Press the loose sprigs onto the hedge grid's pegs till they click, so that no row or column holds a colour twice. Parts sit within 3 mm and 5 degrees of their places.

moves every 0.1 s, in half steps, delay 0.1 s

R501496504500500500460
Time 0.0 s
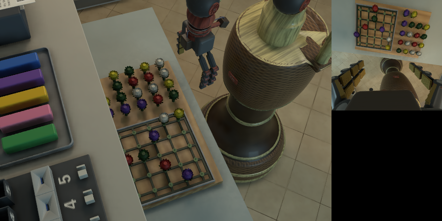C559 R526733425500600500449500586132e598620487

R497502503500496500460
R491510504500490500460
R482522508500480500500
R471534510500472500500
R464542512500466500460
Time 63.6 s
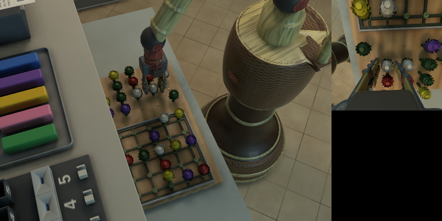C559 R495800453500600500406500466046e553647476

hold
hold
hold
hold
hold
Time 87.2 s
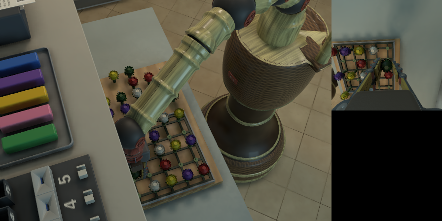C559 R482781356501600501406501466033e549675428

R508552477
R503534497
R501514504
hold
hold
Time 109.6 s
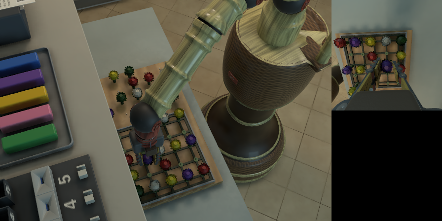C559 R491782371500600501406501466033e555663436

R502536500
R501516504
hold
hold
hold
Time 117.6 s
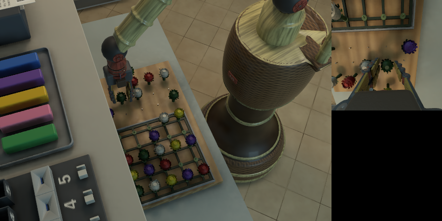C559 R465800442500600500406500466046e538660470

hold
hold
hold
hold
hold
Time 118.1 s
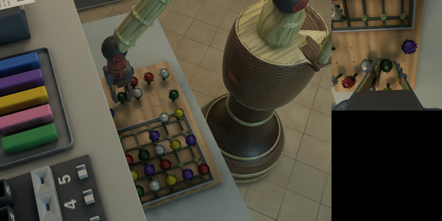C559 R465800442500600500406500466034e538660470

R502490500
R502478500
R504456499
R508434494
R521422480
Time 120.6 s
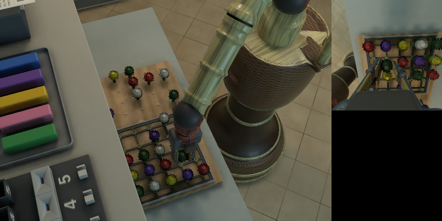C559 R520791377501600501406501466033e569653440

hold
hold
hold
hold
hold
R499496504
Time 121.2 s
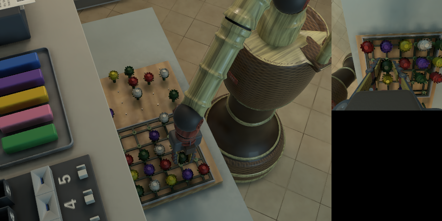C559 R520793377500600500406500466033e568654439

R499496506
hold
hold
hold
R501500502
R503504503
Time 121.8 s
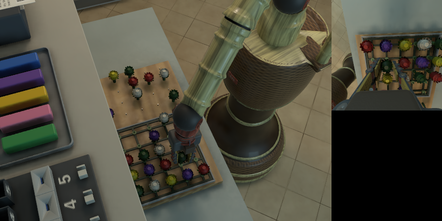C559 R519793377500600500406500466033e568654440

R503508505
R501508504
R501506502
R501500502
hold
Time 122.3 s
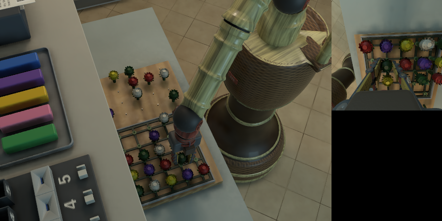C559 R520796377500600500406500466033e567655439

hold
hold
R500508502
R501520502
R501520504
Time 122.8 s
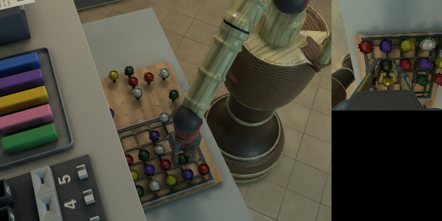C559 R520796377500600500406500466033e567656439

hold
R501502504
R501492504
R503490505500500500490
hold
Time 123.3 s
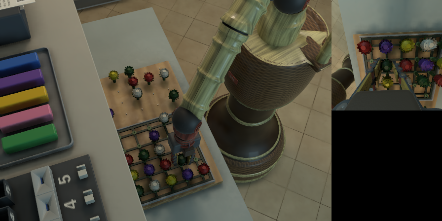C559 R519797377501600500406501466033e567656438

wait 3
R501492502
hold
hold
R501492502500500500510
R501494502500500500509
hold
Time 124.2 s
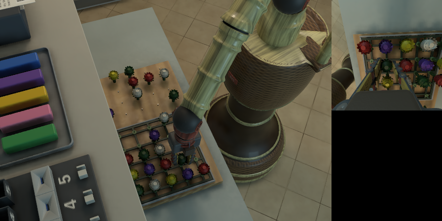C559 R519797377500600500406500466033e567656439

hold
hold
R501496502
R500490502
R500478502
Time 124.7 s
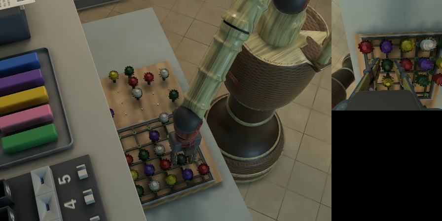C559 R520797377500600500406500466042e567656439

R500456508
R500436516
R495436538
R490456569
R486480593
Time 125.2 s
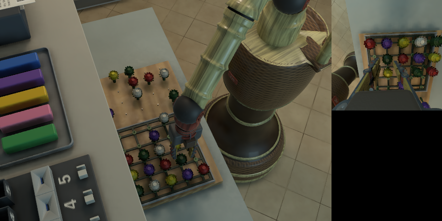C559 R519786381500600500406500466042e570649444

R484492601
R486496603
R486496603
R486496603
R486496603
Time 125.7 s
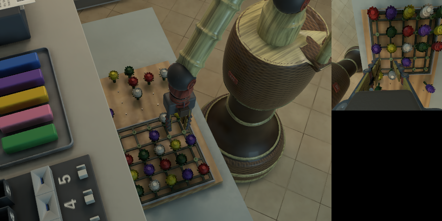C559 R515783406500600499406500466042e570641459

R484496603
R484498603
R486498603
R486496602
R484496601
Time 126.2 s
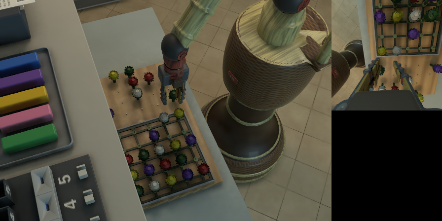C559 R511784433501600499406500466042e570637472

R484498603
R484502603
R486506603
R487514596
R489522580
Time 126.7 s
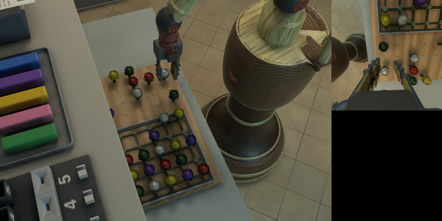C559 R507784459501600499406500466042e570635484

R492526552
R496524524
R499516504
hold
hold
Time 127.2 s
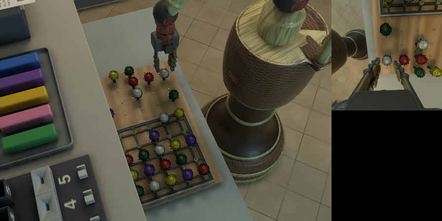C559 R505791471501600499406501466042e565637487

hold
hold
hold
R502498500
R502498499
hold
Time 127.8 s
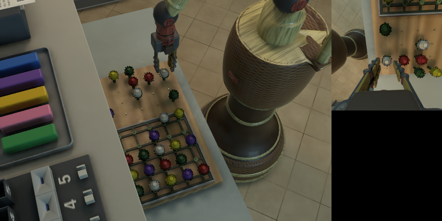C559 R505791471500600500406500466042e565637487

R502498500
hold
hold
R502508500500500500505
R502520500
R501530502
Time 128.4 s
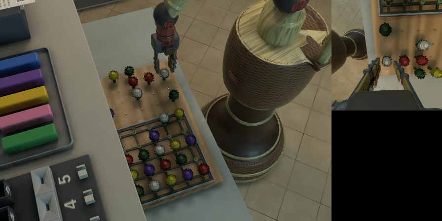C559 R505792471501600500406501466042e565638487

R501534502
R504532501
R502524500500500502500
R502510500
hold
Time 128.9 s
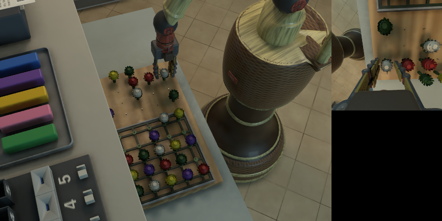C559 R505801471500600500406500466047e559642485

hold
hold
R500498502500500500478
hold
R502498500
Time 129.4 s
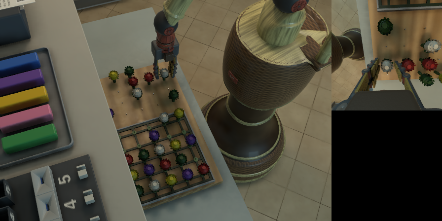C559 R505801471500600500406500466047e559643485

hold
hold
hold
hold
hold
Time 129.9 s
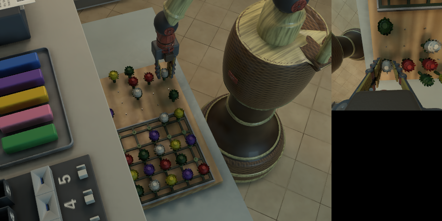C559 R505801471500600500406500466033e559643485

R501494502
R501484502
R502468500
R504446493
R507428481
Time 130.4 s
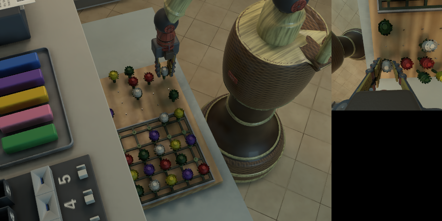C559 R505797471500600500406500466033e561641486

R514420458
R521422437
R529438414
R531460403
R535480395
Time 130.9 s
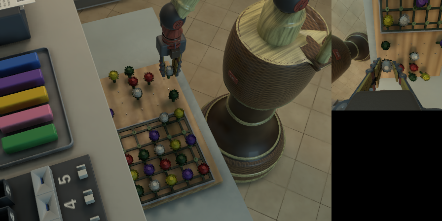C559 R510779455499600501406500466033e574632484

R536494393
R536498393
R536498393
R536498393
R536498393
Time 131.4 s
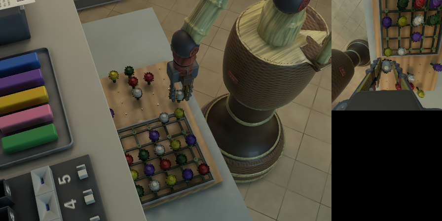C559 R519777427500600501406500466033e577633473

R536498393
R535498395
R535498395
R535502395
R534522401
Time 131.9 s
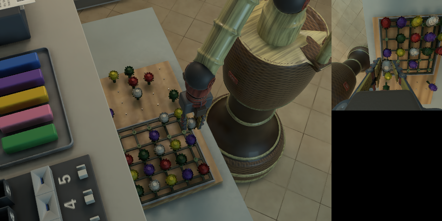C559 R527777401500600501406500466033e578637459

R529546414
R519562445
R508564473
R504548493
R502528500
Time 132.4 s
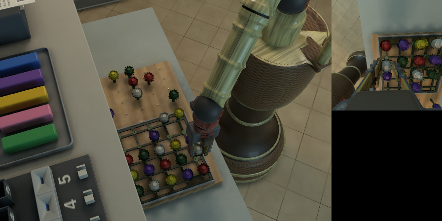C559 R533791382500600501406501466033e576647444

R501510502
hold
hold
hold
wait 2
R501496506
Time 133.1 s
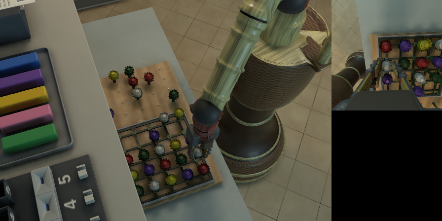C559 R533793382500600500406500466033e575649443

hold
hold
hold
R500500502
R500504502
R501508502
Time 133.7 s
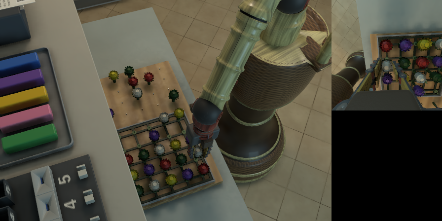C559 R533793382500600500406500466033e575649443

R501510502
hold
R501500504
hold
hold
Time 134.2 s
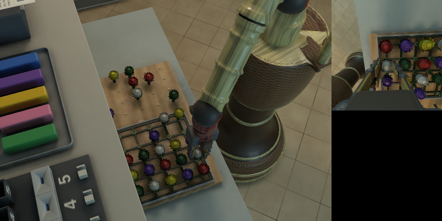C559 R533796382500600500406500466033e574650442

R501508502
R501518502
R501518502
R501512504
R501502504
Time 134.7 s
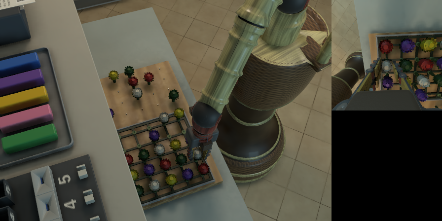C559 R533798382500600500406500466033e574651441

R501492504
R501488504
hold
hold
hold
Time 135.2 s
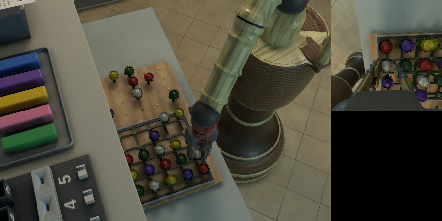C559 R533797382501600500406501466033e574651441

hold
hold
hold
R501494502500500502510
R501496502500500502509
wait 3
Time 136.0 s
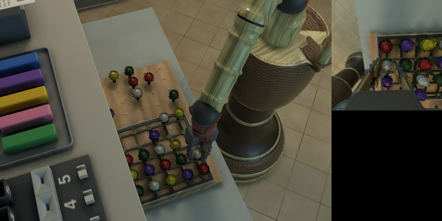C559 R533797382501600500406500466039e574651442

hold
R500490502
R500476502
R497458514
R493446531
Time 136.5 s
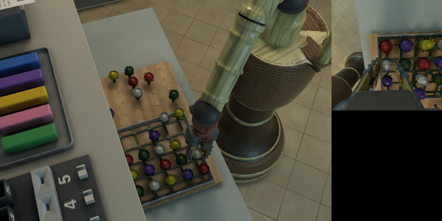C559 R533795382500600500406500466042e575650442

R487448556
R479466579
R473484594
R470492600
R470496600
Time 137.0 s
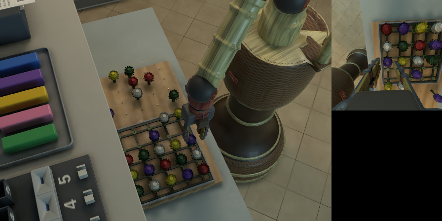C559 R529786395500600499406500466042e576641454

R472498600
R472498600
R472498600
R472500600
R472502600
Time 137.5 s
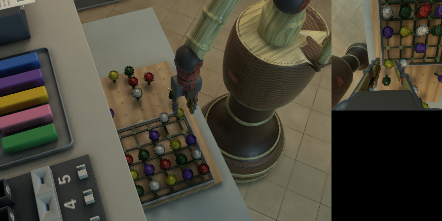C559 R521786423500600499406500466042e574637468

R474506592
R477512581
R485518556
R493520527
R498516508
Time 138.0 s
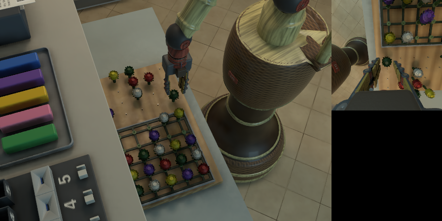C559 R515788445500600499406500466042e571637476

hold
hold
hold
hold
R501508502500500500504
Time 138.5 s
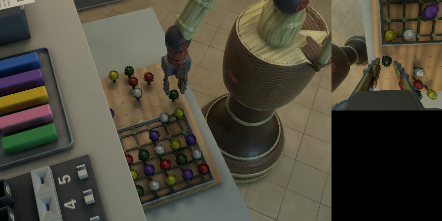C559 R514791446500600500406500466042e569638476

R502520500
R502530500
R500534502
R501532502
R501524502
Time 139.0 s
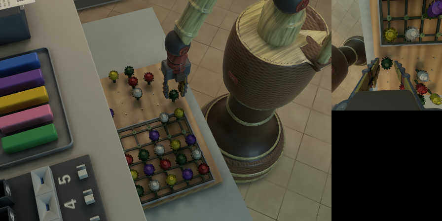C559 R514797445500600500406500466046e566641474

R501510502
hold
hold
hold
R500498502500500500479
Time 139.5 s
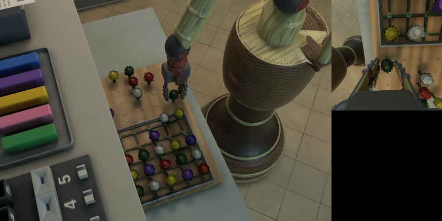C559 R514800445500600500406500466046e564643473

hold
hold
hold
hold
hold
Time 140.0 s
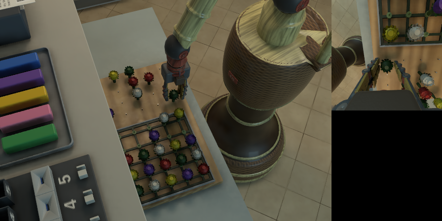C559 R514801445500600500406500466045e564643472

hold
hold
hold
hold
R501494502
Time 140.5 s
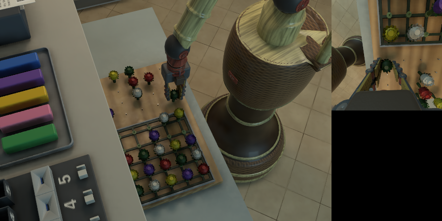C559 R514801445500600500406500466033e564643472

R501484502
R502468500
R503446495
R506430485
R510424467
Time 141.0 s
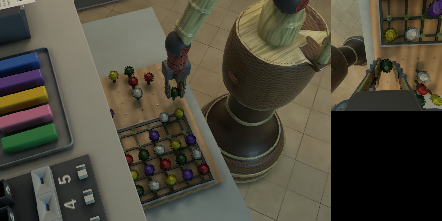C559 R515795445500600500406500466033e567640474

R514428450
R518442432
R521458421
R522478415
R522492415
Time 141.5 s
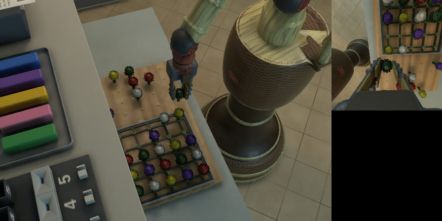C559 R518779430500600501406500466033e577634473

R522520423
R520542435
R513560456
R506562475
R504550493
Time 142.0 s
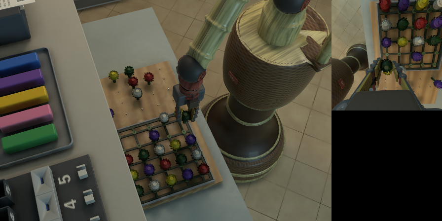C559 R523785411500600501406500466033e574639461

R502528500
R501510504
hold
hold
hold
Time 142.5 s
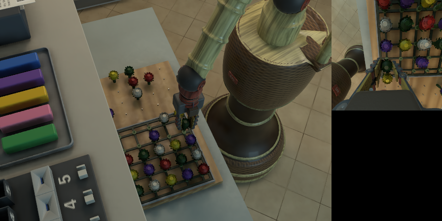C559 R523793410500600500406500466033e571643457

R501502502
R501506504
R501510504
R501510502
hold
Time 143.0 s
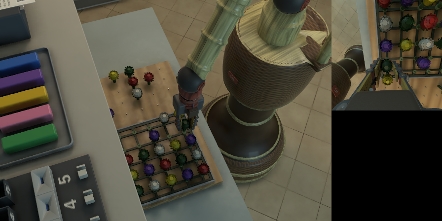C559 R523795410500600500406500466033e571644457

hold
hold
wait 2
R501508504
R501520504
R501520502
